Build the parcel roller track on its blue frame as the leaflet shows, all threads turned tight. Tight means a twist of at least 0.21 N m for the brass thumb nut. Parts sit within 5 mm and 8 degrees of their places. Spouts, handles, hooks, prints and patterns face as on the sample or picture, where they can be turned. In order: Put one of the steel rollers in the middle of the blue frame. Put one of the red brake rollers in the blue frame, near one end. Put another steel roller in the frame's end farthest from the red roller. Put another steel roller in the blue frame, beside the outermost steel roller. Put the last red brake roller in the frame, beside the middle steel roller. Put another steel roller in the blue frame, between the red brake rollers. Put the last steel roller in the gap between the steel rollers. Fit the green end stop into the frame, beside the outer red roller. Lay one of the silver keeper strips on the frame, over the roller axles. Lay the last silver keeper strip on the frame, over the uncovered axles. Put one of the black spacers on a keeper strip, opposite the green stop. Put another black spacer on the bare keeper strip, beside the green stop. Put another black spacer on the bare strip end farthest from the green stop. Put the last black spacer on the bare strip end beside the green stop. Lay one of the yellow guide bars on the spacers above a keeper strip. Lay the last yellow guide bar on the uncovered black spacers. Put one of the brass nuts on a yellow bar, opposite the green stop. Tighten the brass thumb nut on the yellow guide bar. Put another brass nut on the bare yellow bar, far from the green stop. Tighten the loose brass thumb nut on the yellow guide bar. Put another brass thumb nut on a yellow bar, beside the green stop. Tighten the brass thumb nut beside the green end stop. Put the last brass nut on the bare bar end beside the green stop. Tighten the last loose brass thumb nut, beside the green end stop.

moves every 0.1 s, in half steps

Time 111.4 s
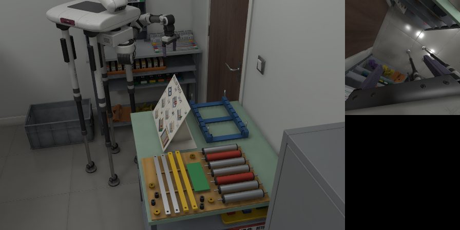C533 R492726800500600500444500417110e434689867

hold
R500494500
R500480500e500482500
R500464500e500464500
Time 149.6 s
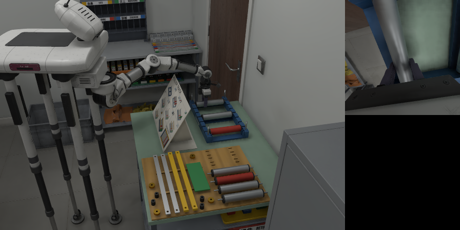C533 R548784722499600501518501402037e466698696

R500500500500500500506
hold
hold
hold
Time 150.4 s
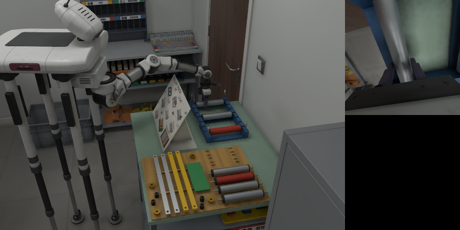C533 R548784722499600501518501402043e466698696

R501474498e488500509
R501454485e487478507
R502446467500500500505
R505448437
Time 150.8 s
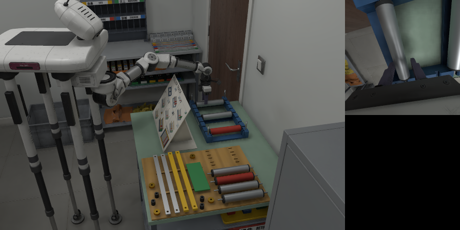C533 R548776719499600501518501402043e464694697

R507466408
R509480391e501456487
R508488387
R507492385e509482487
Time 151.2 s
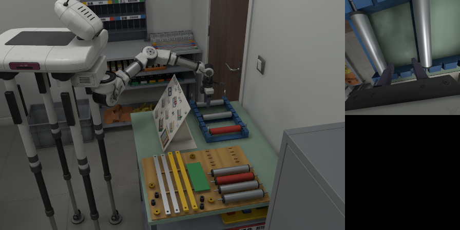C533 R550771699499600501518501402048e463685695

R508494387
R508496387
R510496387
R509498385
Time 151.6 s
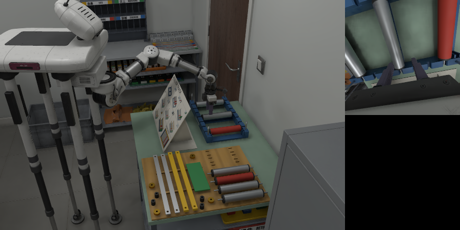C533 R551770678499600501518501402048e467683691

R507500385
R508498387
R508498387
R508500387
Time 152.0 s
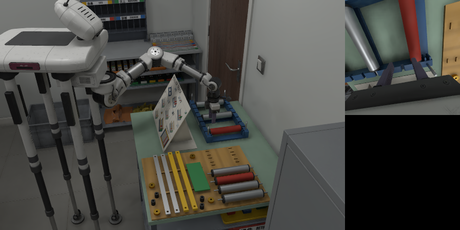C533 R553770651499600501518501402048e473682685

R507502385
R510500387e542502451
R507502385e542500445
R508502387e541502441
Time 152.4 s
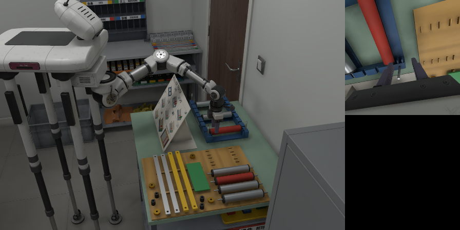C533 R554770628500600501518501402048e482683675

R508504387e541508439
R510502387e540510435
R507504385e538510429
R507506385e536512426
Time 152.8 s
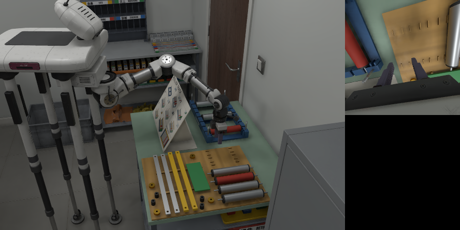C533 R556771604500600501518501402048e491685661

R508506387e533518424
R510508387e530518419
R508512387e527522415
R508518389e524528412
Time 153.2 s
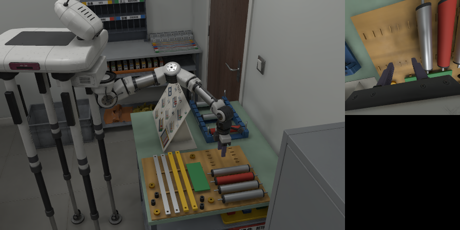C533 R557772580499600501518501402048e497689643

R507522400498502499500e521530417
R506524422
R505520452
R501514477
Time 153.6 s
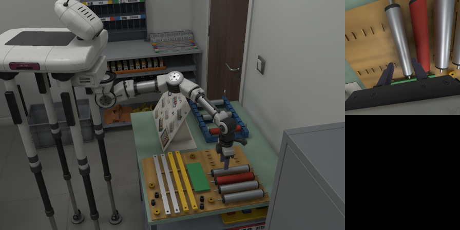C533 R558777564500600500517500402048e500694630

hold
hold
hold
R502510501
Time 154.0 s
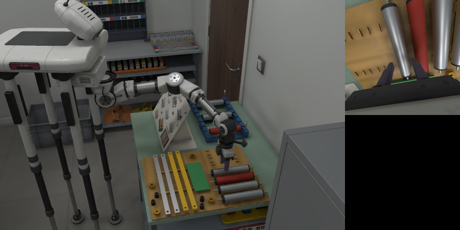C533 R558778563500600500517500401048e500695629

R502524500
R500540500
R500546500
R500540500e504520491
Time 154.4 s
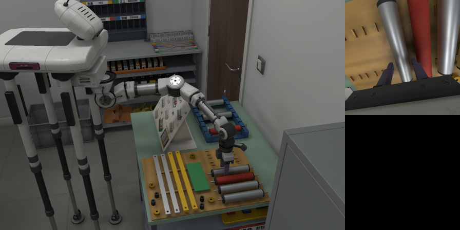C533 R558785563500600500517500401048e501699629

R500524500e502506491
R500510500e501500496
Re500504502
hold
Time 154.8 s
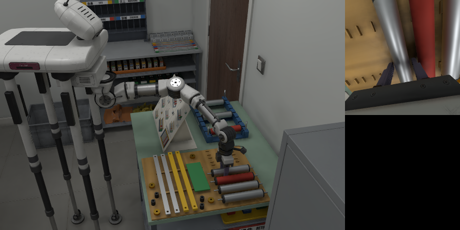C533 R559788563500600500517500401048e501700628

R498500500500498500479
R500500500
hold
hold
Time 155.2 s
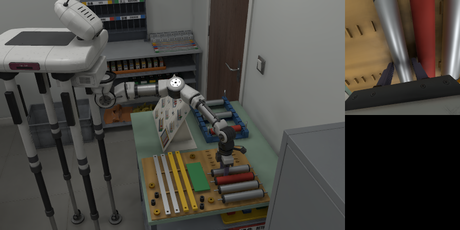C533 R558788563500600500518500402047e501701628

hold
hold
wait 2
R500488500
R500472500
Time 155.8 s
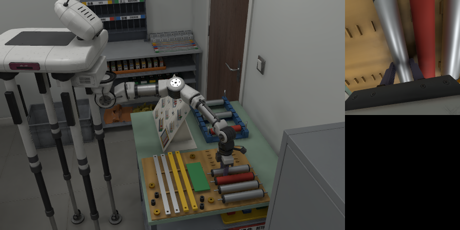C533 R558788563500600500518500402037e501701628

R501448504
R503428514e497456511
R513422536
R518432559
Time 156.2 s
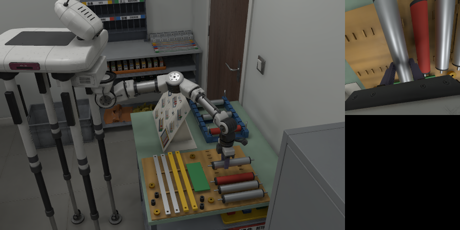C533 R559777565500600500518500402037e500693631

R524450583
R528462598e487478559
R526474607e487482559
R522478608e484482560
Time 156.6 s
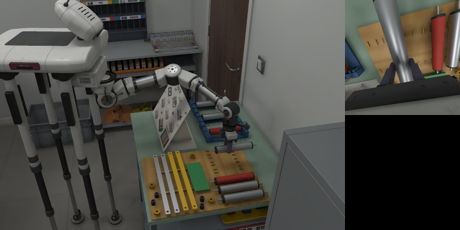C533 R565767585500600500518500402037e497689643

R516484609e482488562
R512488610e480492562
R506490612e475492566
R500492611e470488565
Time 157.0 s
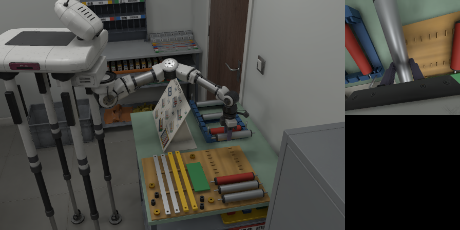C533 R567764608500600500518500402037e493687657

R492492611
R488494612
R486496610e462492563
R483496609e461492559
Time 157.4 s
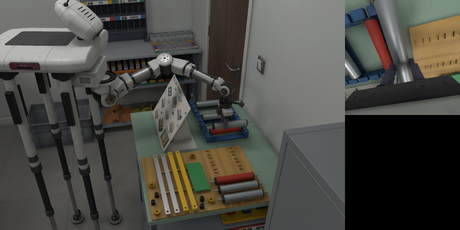C533 R566763631500600500518500402037e486685671

R479496610e458492557
R479498610e458498555
R479500610e458498549
R479500610e459498545
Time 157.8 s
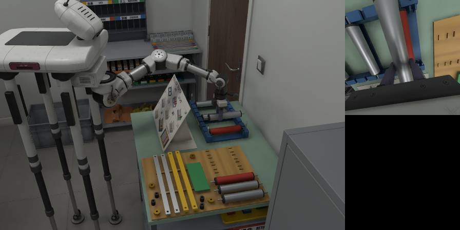C533 R561763654500600500518500402037e477685682

R477500610e459504545
R479502610e462506540
R479504610e465508535
R479506610e467510533
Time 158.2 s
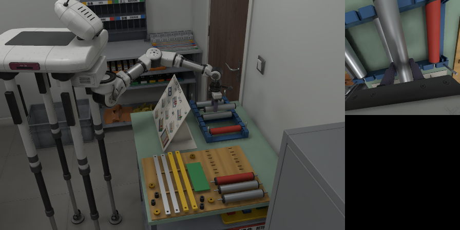C533 R558764674500600500518500402037e469686690

R479510610e470516530
R479514608501498498500e474516527
R479522602e479522524
R481530593e486528520
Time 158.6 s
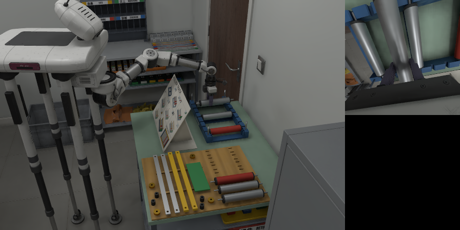C533 R553767699500600500519500402037e464690696

R486532569500500500500e495532514
R494526543e498524507
R498516517e500510502
R499504506
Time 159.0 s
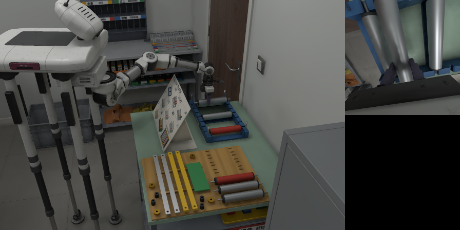C533 R551773709500600500519500402037e463695698

hold
hold
R500498498
Re505484495
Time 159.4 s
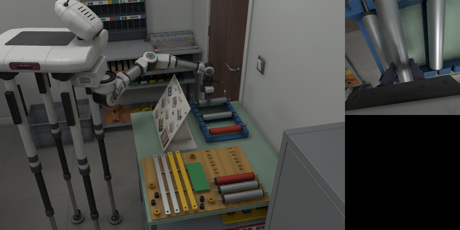C533 R551773709500600500519500402037e463695698

Re511464485
Re515454478
R500498500e517460477
Re517462475
